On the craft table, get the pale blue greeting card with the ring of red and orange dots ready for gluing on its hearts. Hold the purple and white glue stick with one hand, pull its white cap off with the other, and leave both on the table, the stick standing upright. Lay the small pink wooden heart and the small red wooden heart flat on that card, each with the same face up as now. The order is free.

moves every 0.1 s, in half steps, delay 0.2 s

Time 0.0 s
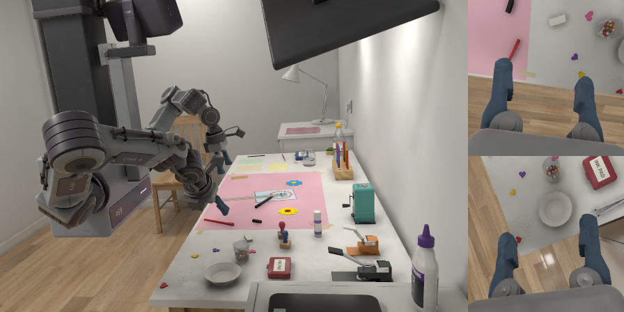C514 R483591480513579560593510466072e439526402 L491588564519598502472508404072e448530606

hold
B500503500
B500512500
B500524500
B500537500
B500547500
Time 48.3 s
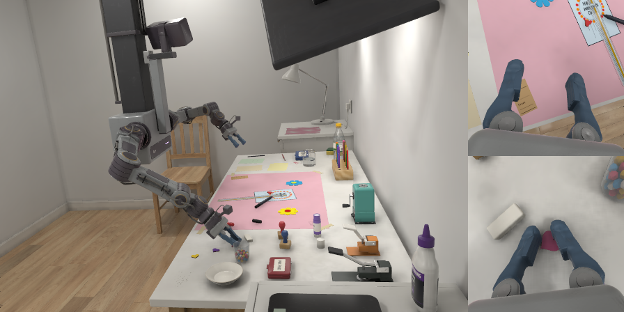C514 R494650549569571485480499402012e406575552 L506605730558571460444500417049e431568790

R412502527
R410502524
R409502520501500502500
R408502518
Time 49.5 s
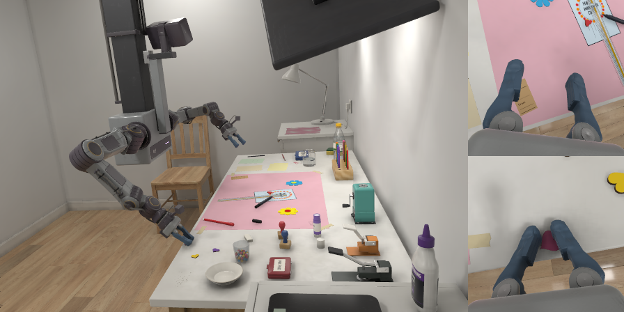C514 R455650558570571489484500401012e380563553 L505605730558571460444500417049e431567790

hold
R494502501
R489502501
R483502502
R481502503
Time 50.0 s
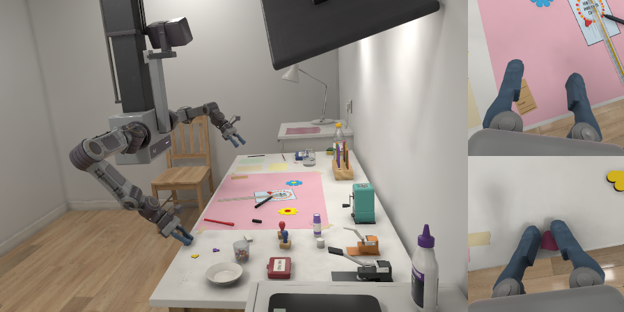C514 R454650558570571489484500401012e380563553 L506605730558571460444500417049e431567790

hold
R494500501
R500490500
R502480499498500501506
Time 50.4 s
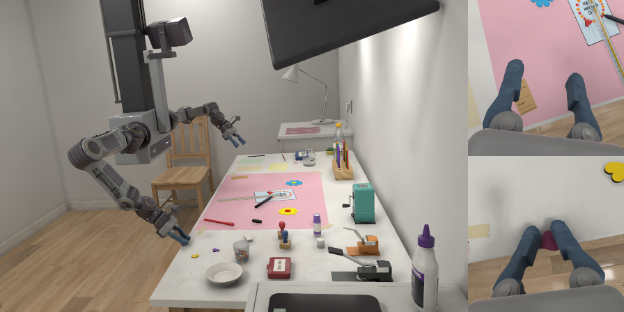C514 R452650558570571489484500401012e379562554 L506605730558571460444500417049e431567790

R495478498491492500500
R485484501483482502500
R471490502475474504500
R466492505469470506500
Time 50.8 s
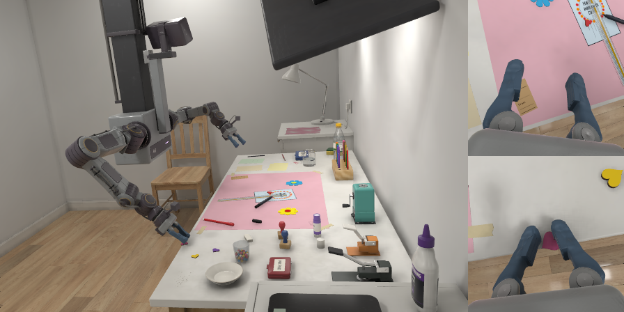C514 R451647558570571488488495401018e376560555 L505605730558571460444500417049e431567790

R465492503469468506500
R468492504466466505500
R478496501450448509500e496482505
R488498500429428511500e504486500
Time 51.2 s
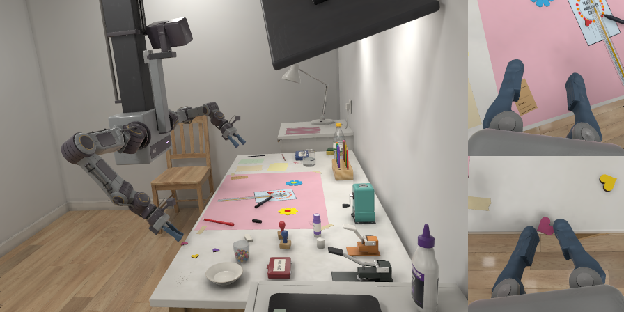C514 R445646559570571488507477403018e372557557 L505605730558571460444500417049e431567790

R498500501413412516500
R501500502412410514500
R501508502429428511500
R500514500452450508500
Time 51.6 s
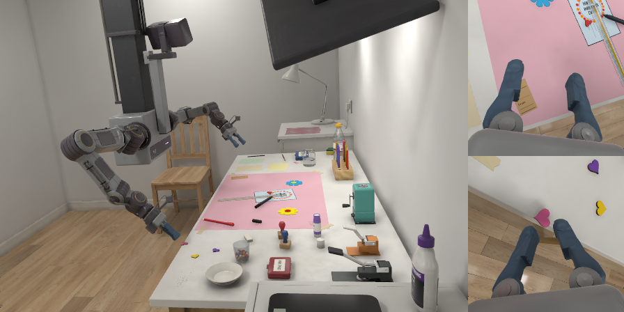C514 R444645559570571488550440437018e373555556 L505605730559571460444500417049e431568790

R500522500466466505500
R500526500471470505500
R500526500471472505500
R504522498473474505500
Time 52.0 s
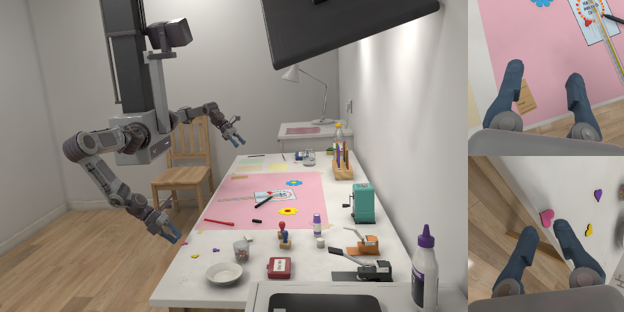C514 R444649559570571489565430470018e376558555 L505605730558571460444500417049e431568790

R508516498481482503500
R515510499489490501500
R520504496496496500500
R523502497
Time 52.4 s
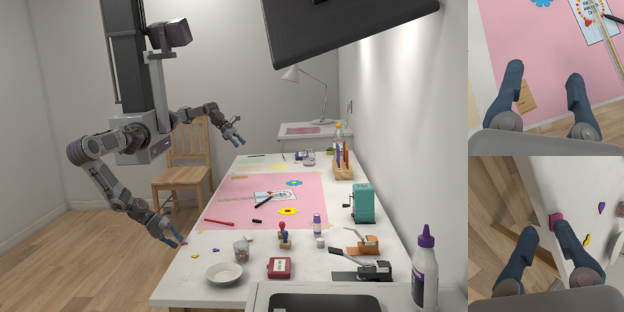C514 R445652559570571488569429488018e378561554 L505605730558571460444500417049e431568790

R516500496
hold
hold
R500500500
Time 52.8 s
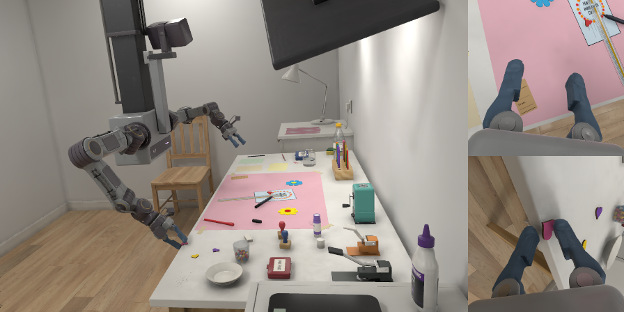C514 R448652558570570488570429489018e379562554 L505605730558571460444500417049e431568790

hold
R500500500500500500482
hold
hold
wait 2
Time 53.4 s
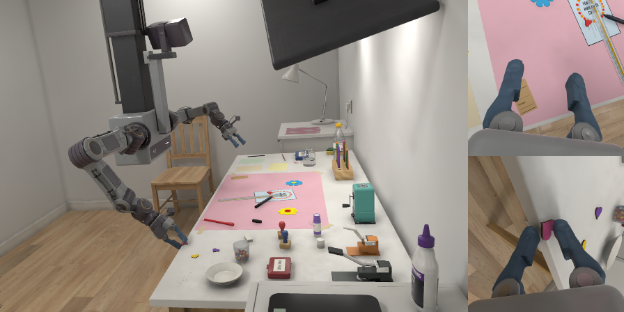C514 R448652558570570488570429489010e379562554 L505605730558571460444500417049e431568790

hold
hold
hold
R500502500
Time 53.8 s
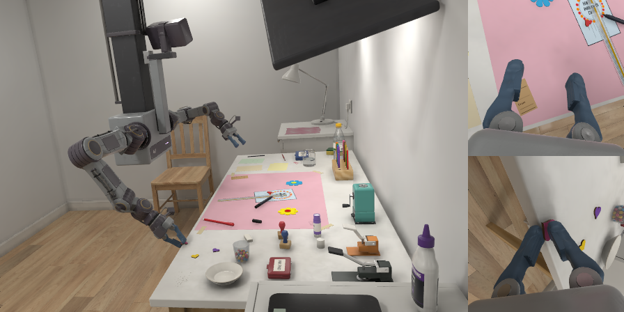C514 R448651558570570488569429489004e379561554 L505605730558571460444500417049e431568790

R498494501
R496482502
R496468502
R500456504
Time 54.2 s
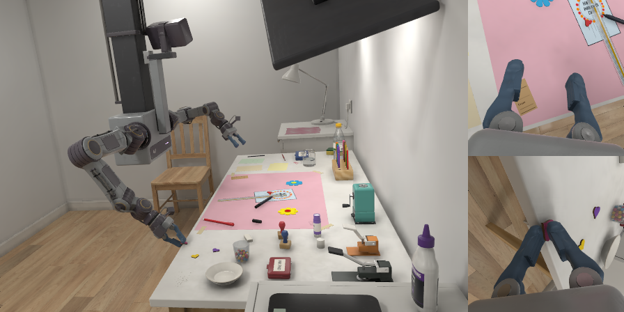C514 R448650558571570488569428489002e378560554 L506605730558571460444500417049e431568790

R529450516500496500500
R560452531500494500500
R582466555501492502500
R590480574501492502500
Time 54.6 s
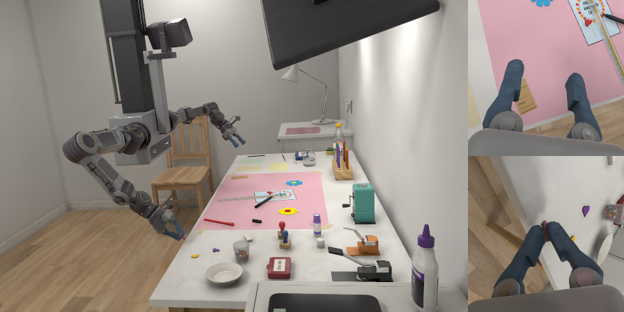C514 R450643560570571489570429489001e375557556 L505605730558571460444500417049e431568790

R590492586500490500500
R586496592500488500500
R584498596500486500500
R583498598500488500500
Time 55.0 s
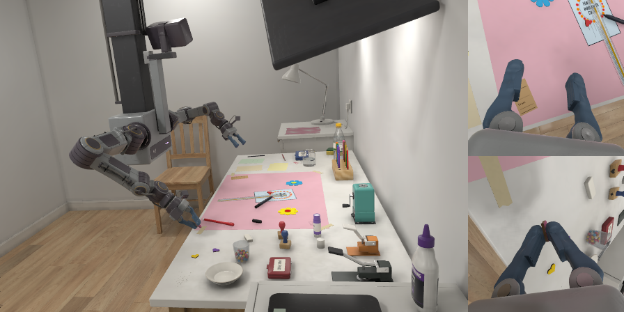C514 R465640572570571493571430493001e385565552 L505605730559571461444500417049e431568790

R583498598500488500500
R581498599501488502500e609558511
R581498599501488502500
R580500600501490502500
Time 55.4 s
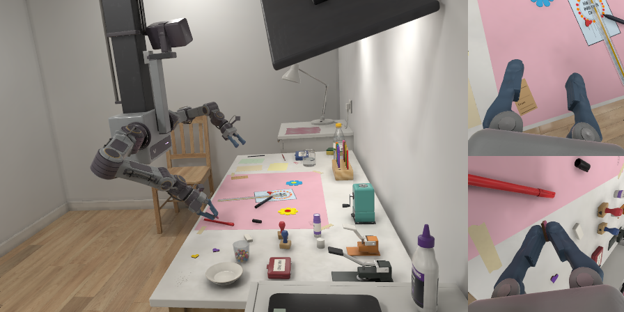C514 R480640589570571498571430499001e403575552 L505605730559571461444500417049e431568790

R580498600500490500500
R579498598500490500500
R577498592500490500500
R572498586500492500500e591526562
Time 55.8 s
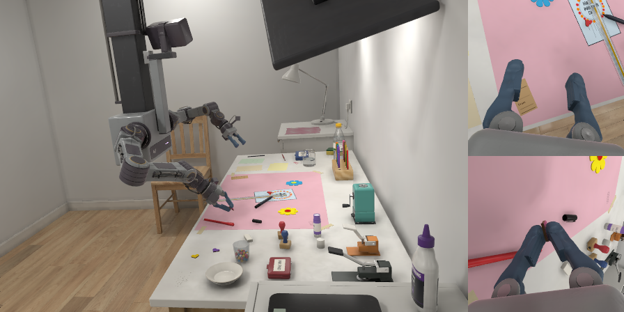C514 R495640607570572503571430503001e424583559 L505605730559571461444500417049e431568790

R559500570e569522556
R544500551
R524500528
hold
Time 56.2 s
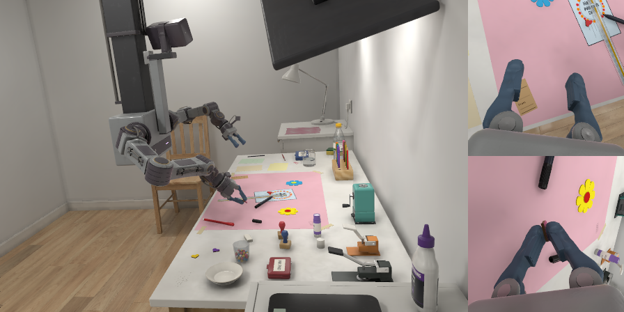C514 R507640621569572505571430506001e437587569 L506605730559571461444500417049e431568790

hold
hold
hold
B501504504
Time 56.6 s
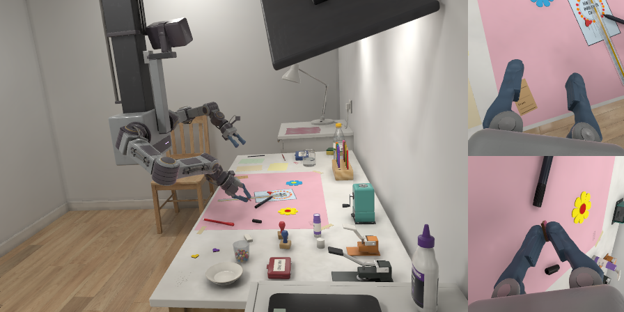C514 R509640623570572505571430506001e439587570 L505605730558571460444500417049e431568790

B504515514
B508531528
B510544539
B511550544
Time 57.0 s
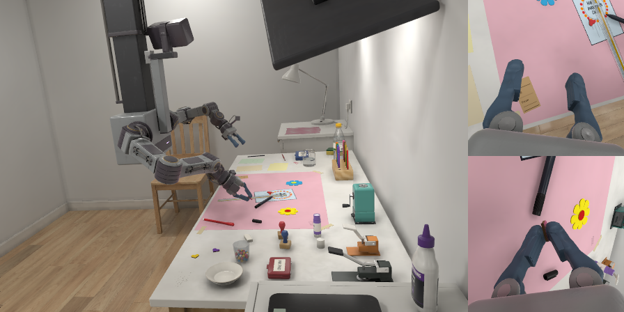C514 R513640632569572508571430509001e445587578 L505605739560571463447500415049e428568797

B511547542
B509537533
B505522520
hold
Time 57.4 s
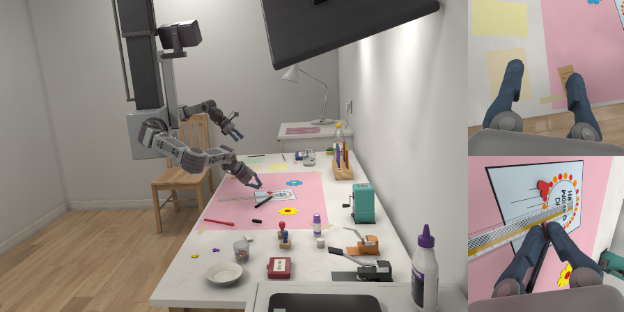C514 R525640668568572517569430517001e464587603 L504605772564571470458500409049e420568819

hold
hold
hold
hold
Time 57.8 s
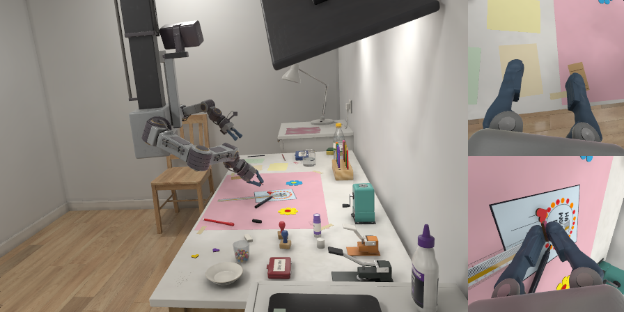C514 R525640669568572517569430518001e465587605 L503605774564571471459500409049e419568821

hold
hold
hold
hold
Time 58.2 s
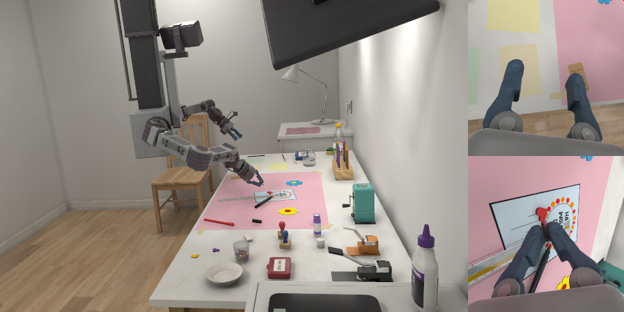C514 R525640670568572517569430518001e465587605 L503605774564571471459500409049e419568821

R501514502
R499528503
R499536504
R499532503
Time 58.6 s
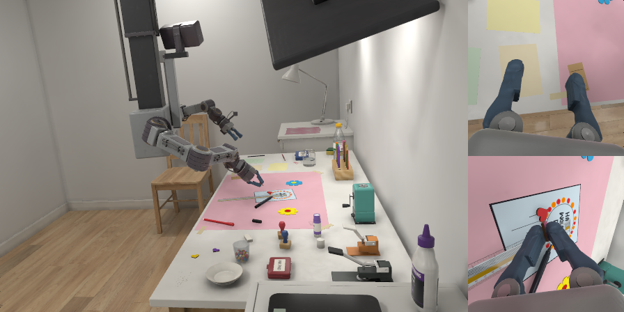C514 R525642670567572517569430518001e465588606 L503605774564571471459500409049e419568821

R498520501
R500510500
hold
hold
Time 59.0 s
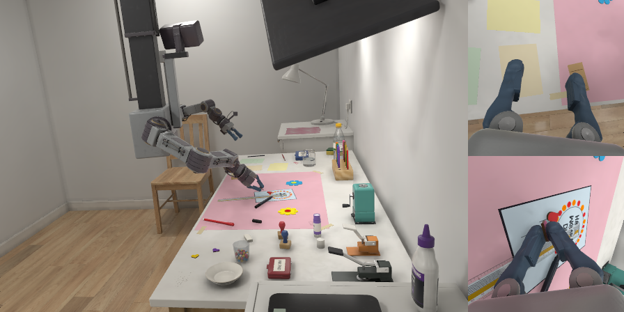C514 R525646671568572517569430518001e465589606 L503605774564571471459500409049e419568821

R500500500
hold
R499506498500498500500
R499512498
R499516498500496500500
R499516498
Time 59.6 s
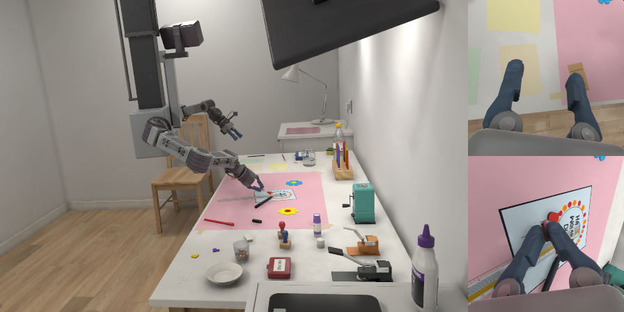C514 R525647671567572518569430519001e465590606 L503605775564571471459500409049e419568821

R499510498
R499506498500498500510
R500502500500500500506
hold
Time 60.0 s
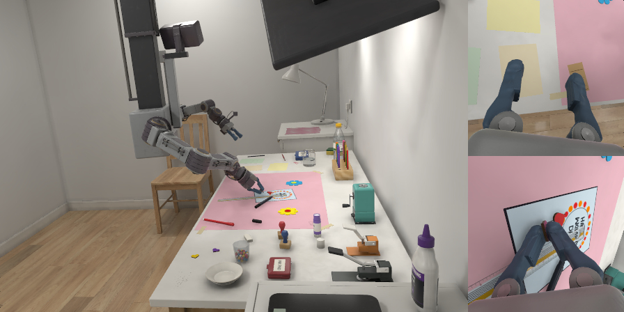C514 R525649670567572519569430520001e464590606 L503605774564571471459500409049e419568821

hold
R496504499501500502500
R498500501499500509500
R498496501495500516500
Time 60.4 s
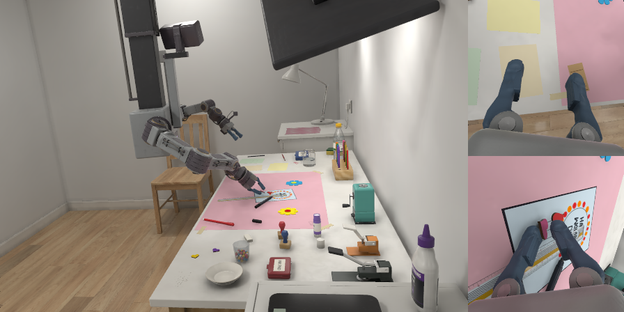C514 R525649670567571519569430520011e464590606 L503605774564571471459500409049e419568821

R496496499492500528500
R491500497489500535500
R485504494487500542500
R484504495487500544500e536486551
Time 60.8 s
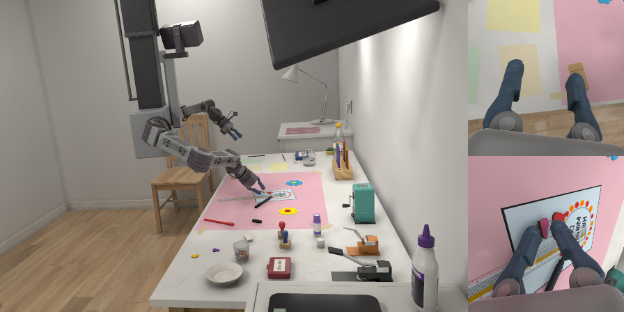C514 R524648670559579517576438522012e468588609 L503605775564571471459500409049e419568821

R484504497488500546500
R484506497486500547500
R486506496486500547500e539464567
R489506498486500545500e539458573
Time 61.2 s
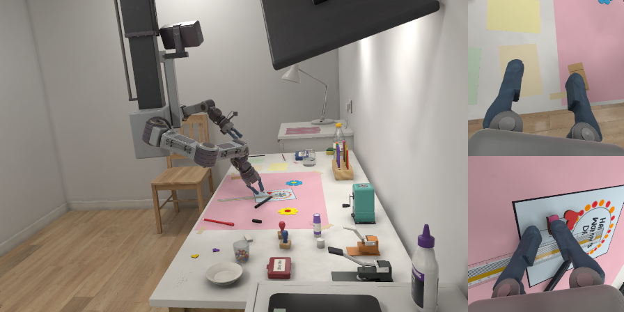C514 R522649669537592511589462526012e474585618 L503605774564571471459500409049e419568821

R493506498487500542500e534458577
R497506499489500537500
R500502500493500523500
hold
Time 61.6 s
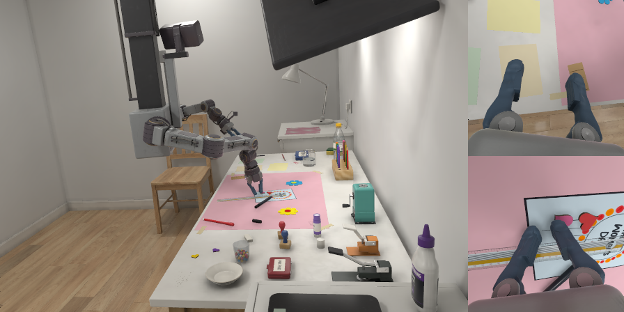C514 R520651669511599503595488528012e480579631 L503605774564571471459500409049e419568821

R499492498499500496500e502488493
R497482499504500486540e496484463
R491462497505502477540e489470436
R482444496508502474540e486458427
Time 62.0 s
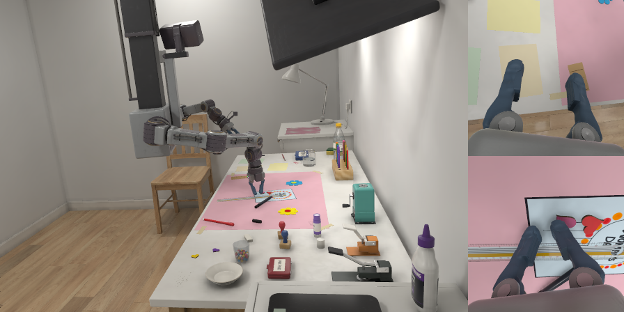C514 R520650669506600501596494528012e480577632 L503605775564571471459500409049e419568821

R474426492509500470540e480444420
R470418491511500469540e477434425
R472420492511500469535e475436437
R475434494508500474500e475442451
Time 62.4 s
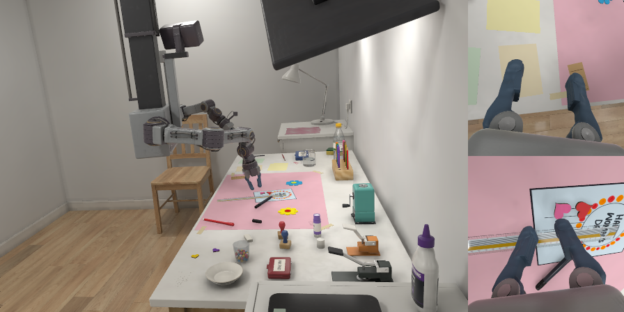C514 R517640668522597506594477527029e477568618 L503605775564571471459500409049e419567821

R482456496
R491480499502500493500
hold
hold
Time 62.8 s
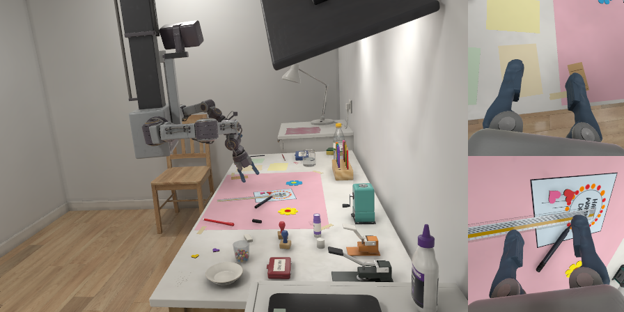C514 R513629667536593510589463525060e474560612 L503605774564571471459500409049e419568821

hold
hold
hold
hold
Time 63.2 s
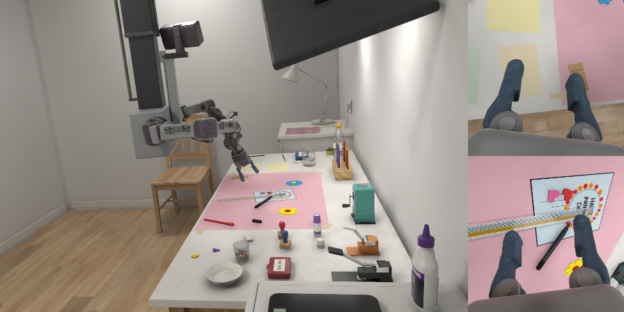C514 R513629667536593510589463525059e474560612 L503605774564571471459500409049e419568821

hold
hold
hold
hold
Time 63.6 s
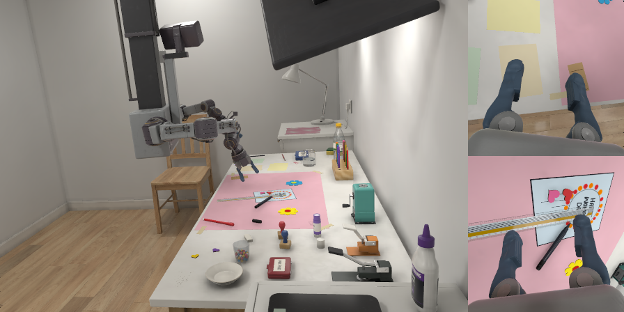C514 R513629667536593510589463525059e474560612 L503605774564571471459500409049e419568821

done
